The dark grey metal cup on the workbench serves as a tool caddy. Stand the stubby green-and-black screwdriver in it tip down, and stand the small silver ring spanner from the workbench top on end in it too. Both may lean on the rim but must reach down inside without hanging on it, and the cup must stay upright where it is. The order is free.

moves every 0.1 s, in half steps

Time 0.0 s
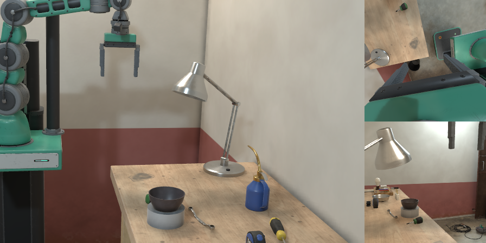C514 R446581720500600500403500477110e354527721

hold
R500504498
R503508492500500500491
R508524479
R516542462500502500480
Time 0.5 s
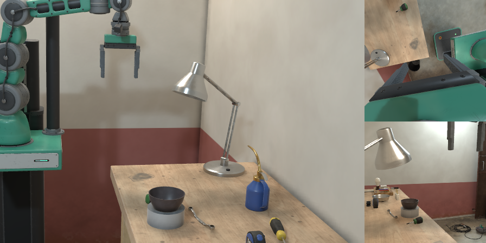C514 R447583718500600500403500476109e355527721

R521554453500506498500
R523556451502512496500
R521554451503514494500
R524558447503520492489
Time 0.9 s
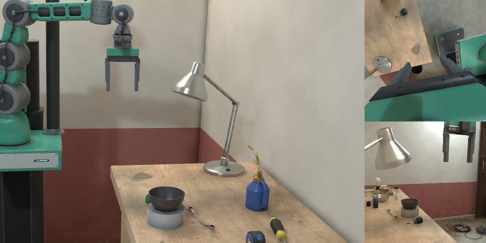C514 R451594709501600501401501483090e358528720

R531570438505534489500
R538586425508548485486
R541594417512556483500
R541594417514558480487
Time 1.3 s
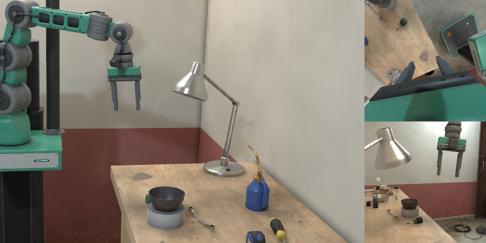C514 R457609695511599505401510511067e362529716

R541594419516560482500
R543594419518560482494
R543594417520560484500
R541594415522558483500
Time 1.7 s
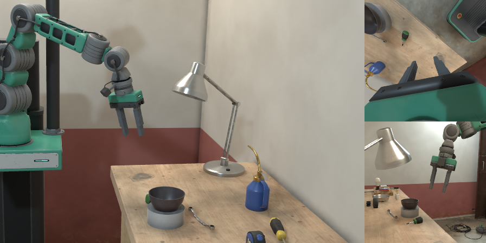C514 R465628679524597510415516551053e369532709

R541592417525558485500
R543594417527558485500
R543594417527556487500
R540590421527552487500
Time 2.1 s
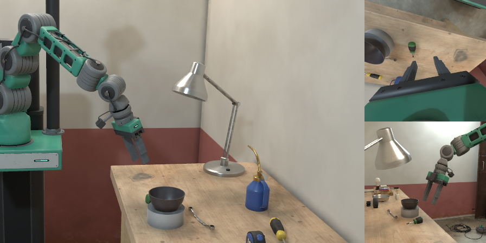C514 R473646663537592515442510581053e379540696

R535582434525544489500
R529570449519534492500
R523552467511522495500
R514534482506512495500
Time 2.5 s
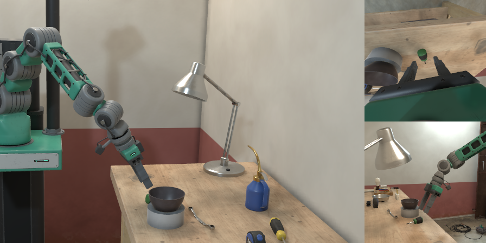C514 R479660653545587517463500593053e386550685

R508518495
R504510500
hold
hold
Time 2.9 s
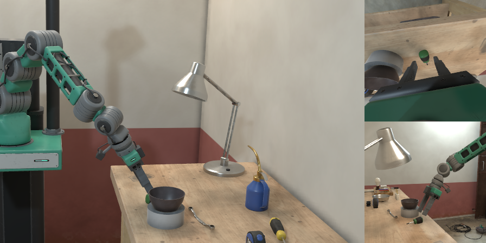C514 R480663652547587517465500594053e387552684

hold
R500506500
R502514500
R504532502
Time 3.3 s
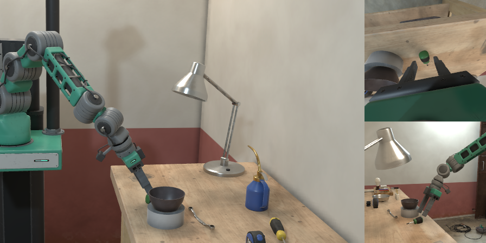C514 R480664652547587517465500594053e387552683

R508546501
R510550503500498500500
R512540503
R508526503
